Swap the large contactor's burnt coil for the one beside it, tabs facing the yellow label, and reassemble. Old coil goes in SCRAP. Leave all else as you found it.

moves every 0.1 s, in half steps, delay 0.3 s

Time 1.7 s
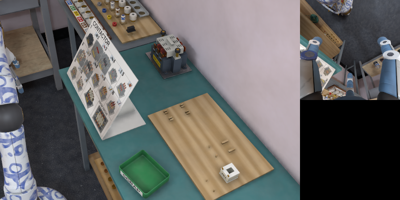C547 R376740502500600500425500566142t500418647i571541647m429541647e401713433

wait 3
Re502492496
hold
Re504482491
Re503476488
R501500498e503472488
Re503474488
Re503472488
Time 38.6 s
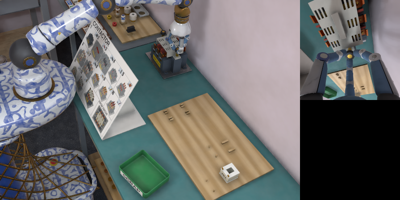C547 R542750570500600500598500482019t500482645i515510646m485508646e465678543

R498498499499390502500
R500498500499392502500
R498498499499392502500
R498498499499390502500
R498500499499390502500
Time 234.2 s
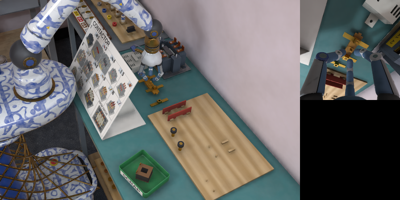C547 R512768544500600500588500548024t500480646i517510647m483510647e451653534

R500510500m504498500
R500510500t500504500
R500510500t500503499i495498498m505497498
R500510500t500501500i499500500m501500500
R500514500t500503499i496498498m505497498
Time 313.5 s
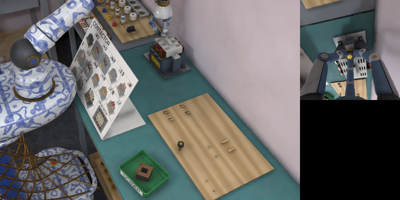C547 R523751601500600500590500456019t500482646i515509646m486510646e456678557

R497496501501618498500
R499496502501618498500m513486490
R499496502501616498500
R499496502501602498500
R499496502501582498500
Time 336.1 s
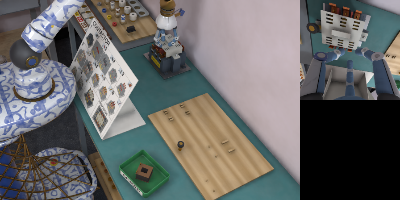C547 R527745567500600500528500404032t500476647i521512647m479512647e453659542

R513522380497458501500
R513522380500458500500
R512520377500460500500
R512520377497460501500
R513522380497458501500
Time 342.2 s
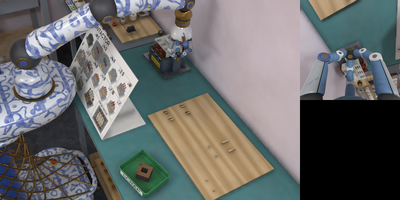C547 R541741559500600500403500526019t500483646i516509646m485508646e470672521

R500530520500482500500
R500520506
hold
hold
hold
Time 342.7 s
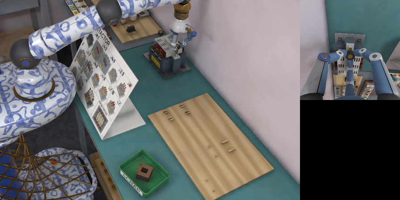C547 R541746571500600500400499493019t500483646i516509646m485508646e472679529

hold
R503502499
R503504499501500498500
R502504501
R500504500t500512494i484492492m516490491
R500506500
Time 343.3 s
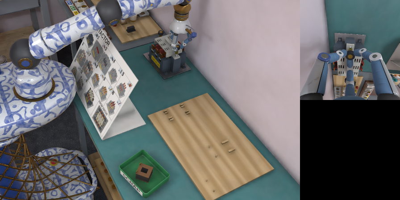C547 R541747571500600500400500494019t500483646i516509646m485508646e472679529

R500506500
R500504500
R500504500
R500506500
R498506499
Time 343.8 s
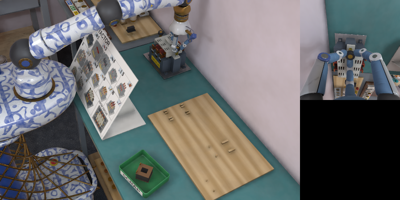C547 R541748571501600500400501494019t500483646i516509646m485508646e472679528

hold
hold
R500500500500508500500
R498500499500518500500
R498500499500530500500
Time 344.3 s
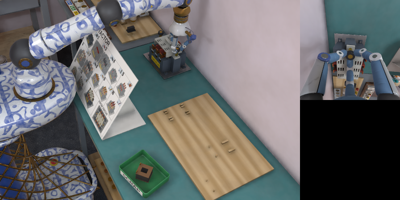C547 R541749571501600500400501494019t500483646i516510646m485508646e472679528

R498500499500544500500
R498500499500564500500
R498500499500582500500
R498500499500596500500
R498500499500606500500
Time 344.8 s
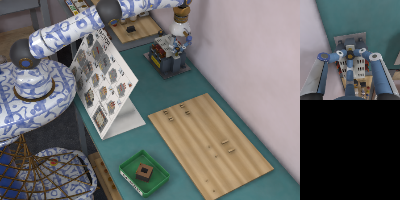C547 R541749571500600500404500528019t500482646i516509646m485508646e471679529

R498500499501610498500
R498500499501610498500
R498500499502610501500
R498500499502610501500
R498500499500610500500
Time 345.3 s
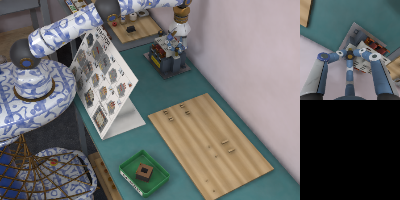C547 R541749571501600500467500594019t500482646i516509646m485508646e470677532

R498500499500610500500
R500500500500610500500m517492491
R500500500501610498500
R500500500501610498500
R499500502501610498500
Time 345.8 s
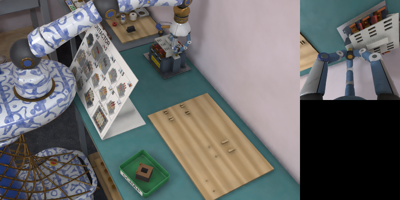C547 R541750571500600500563500578019t500483646i516509646m485508646e469677535

R499500502500610500500
R500500500502610501500
R500500500503610499500
R500498500501610498500
R500498500501610498500
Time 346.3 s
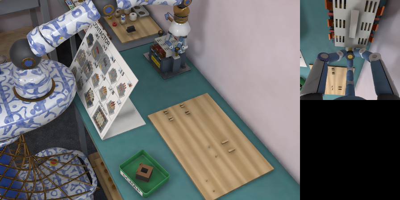C547 R541750571500600500599500488019t500483646i516509646m485508646e467677539

R502500501501608498500
R500498500500596500500
R502498501500578500500
R502498501500546500500
hold
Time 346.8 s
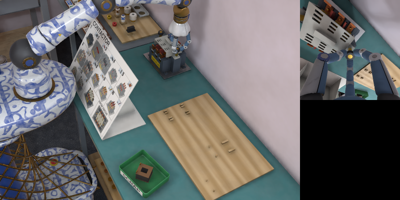C547 R541750571500600500546500411019t500483646i516509646m485509646e466677542

hold
hold
R501500498501484498500t500506497i492496496m508495496
R501500498500466500500t500499500i499500500m501500500
R500498500500446500500i501500500m500501500
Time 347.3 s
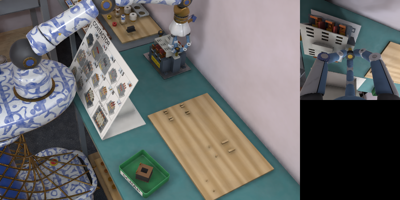C547 R541750571500600500527500404019t500483646i516509646m485509646e465677543

R500500500498430499500t500499500i502500500m499501500
R500500500500410500500t500499500i502501500m499502500
R500500500499394502500t500498500i502501500
R501500498499386502500t500499500e510502480
R500500500499384502500m499501500
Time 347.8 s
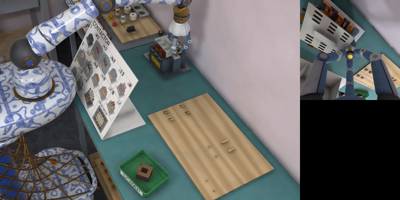C547 R541750571500600500573500431024t500480646i518510647m482509647e466676541

R500500500500386500500m498501500
R500500500500386500500t500499500
R498498499500386500500
R500500500499386502500
R500500500497384501500t500499500
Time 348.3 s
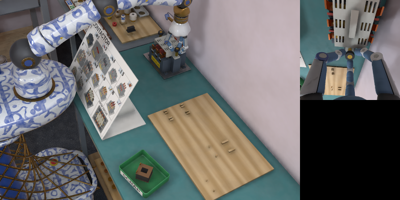C547 R541750571500600500596500529027t500479646i519511647m481511647e468676537

R500502500498384499500
R500500500500386500500
R498500499499386502500
R500500500499386502500
R500500500499386502500
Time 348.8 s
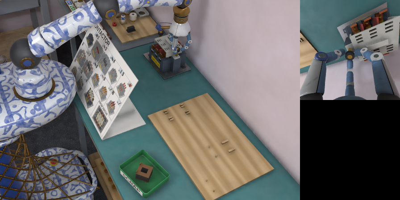C547 R541750571501600500521500598029t500478646i519511647m480511647e469677533

R500500500500386500500
R500500500500384500500
R500498500500384500500
R500500500500388500500
R500500500500402500500
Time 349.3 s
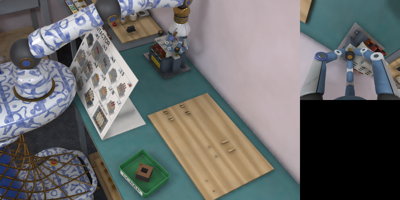C547 R541750571500600500425500567029t500477646i519511647m480511647e471678530

R498500499500422500500
R500500500500454500500
hold
hold
hold
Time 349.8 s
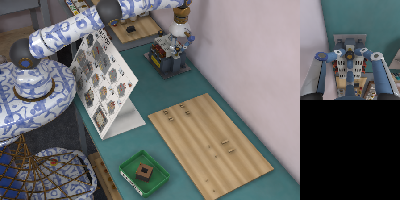C547 R541750571500600501400500495029t500477646i519511647m480511647e472679528

R498498499500508500500t500502500i498499500m504498499
R500498500500518500500t500504500i496497500m505497499
R500500500500530500500t500504500m505497499
R500500500500544500500t500504500i495497500m504497500
R500500500500564500500t500502499i496498498m503498499
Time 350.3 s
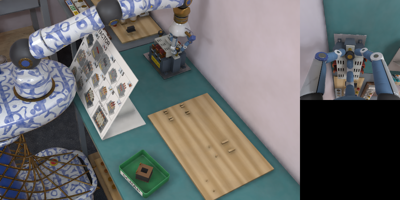C547 R541750571500600501400500500024t500479646i518510647m483510647e472679528

R500500500500582500500t500507496i489495494m509494495
R500500500500596500500t500512494i484492491m514491491
R500500500500604500500t500513494i483492491m515491491
R499498497500610500500
R499498497501610498500t500512495m514491492
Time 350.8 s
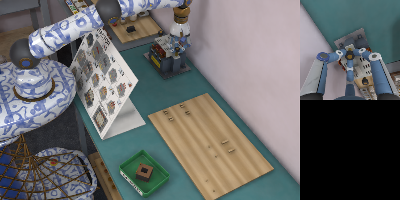C547 R541750571500600500419500559020t500481646i516508646m486509646e471678530

R498498499501610498500e498494506
R498498499500610500500
R500498500500610500500
R498498499500610500500
R498498499501610498500
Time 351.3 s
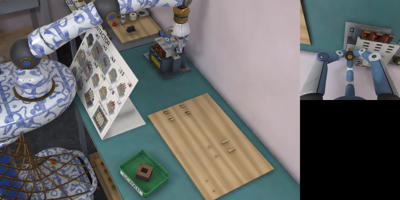C547 R541750571500600500507500600019t500482646i515509646m485509646e470677533

R498498499501610498500
R498498499500610500500
R500498500502610501500
R500498500501610498500
R500498500501610498500
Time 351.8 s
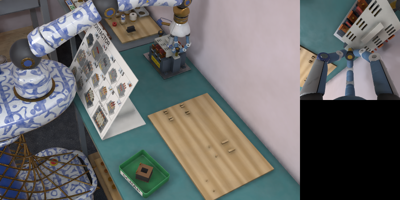C547 R541750571500600500588500547019t500482646i515509646m485509646e468677536

R500498500501610498500
R500498500501610498500
R500498500500610500500
R500498500500608500500
R500496500501596498500
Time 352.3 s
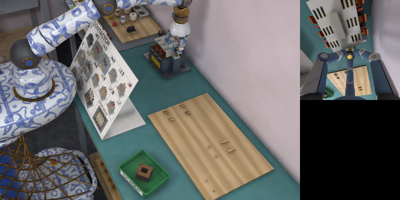C547 R541750571500600500586500450019t500482646i515509646m485509646e467676540

R500496500501578498500
R500496500501546498500
hold
R500496500500502500500t500510495i486491492m514491492
Rt500508496i488492493m512492493
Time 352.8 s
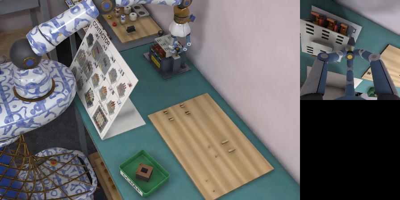C547 R541750571500600500528500404019t500482646i515509646m485509646e465677542

Ri489493494m511493494
R500498500500498500500t500507497i491494495m509494495
R500498500500484500500t500503499i497498499m503498499
R500496500500468500500t500499500i500501500m500501500
R500498500500448500500t500499500i501500500m499501500
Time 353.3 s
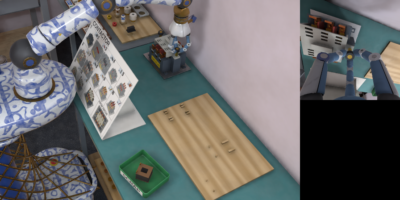C547 R541750571500600500527500404020t500482646i516509646m485509646e466677542

R500498500500430500500t500498500i502500500
R500500500500410500500t500498500i502500500m499501500
R500500500499394502500m499501500
R498500499499386502500m500501499
R498500499500386500500i501501500m499501500
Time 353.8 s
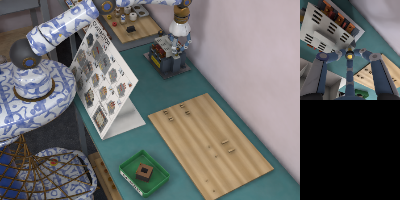C547 R541750571500600500573500431025t500479646i518510647m482510647e466676540

R500500500500386500500m499501500
R500500500499384502500
R500500500499384502500t500499500
R500498500500386500500
R500498500500386500500
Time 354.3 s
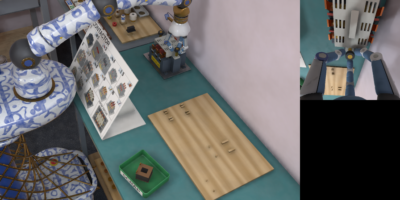C547 R541750571500600500596500529027t500478646i519511647m481511647e468677537

R499500502499386502500
R500502500499386502500
R500500500500386500500
R498500499500386500500
R498498499500384500500
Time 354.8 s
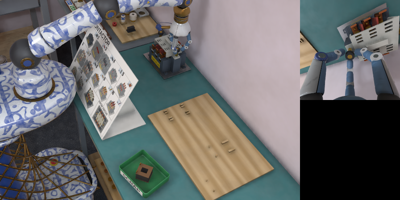C547 R541750571500600500522500598028t500477646i519511647m481511647e469678534

R500500500500384500500
R500500500500386500500
R499500502500386500500
R500498500498388499500
R500498500498402499500
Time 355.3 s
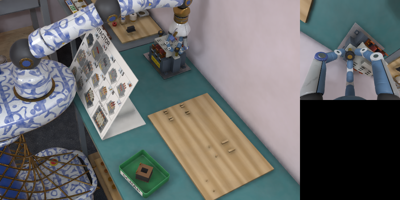C547 R541750571500600501426500567028t500477646i519511647m481511647e471678530

R498500499499420502500
R500500500499454502500
R500500500500484500500
hold
hold
